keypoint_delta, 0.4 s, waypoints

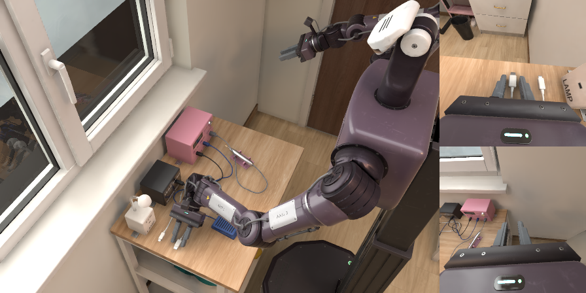R 233 971 1252, -79 57 24, 29 0 96, 22. L -148 1292 654, -34 64 -69, -90 0 44, 28. Base. Camera 1309, 0 77 64, 100 1 0

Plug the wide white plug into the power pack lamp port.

R500500500 L500498500525501488475501512 B500500500
